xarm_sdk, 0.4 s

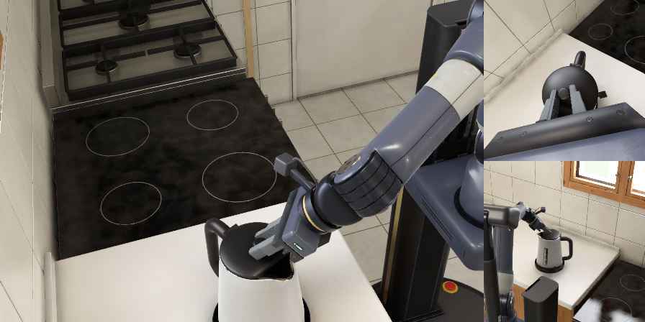R 185 -554 238, -39 -57 -72, -83 56 0, 23. Camera 771 -703 922, -75 17 -64, 28 96 -7
arm.set_servo_cartesian([185.5, -553.8, 238.2, 179.9, -43.7, -123.7])
arm.set_gripper_position(179)

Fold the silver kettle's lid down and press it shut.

arm.set_servo_cartesian([187.6, -550.1, 240.1, 180.1, -43.3, -124.2])
arm.set_gripper_position(595)
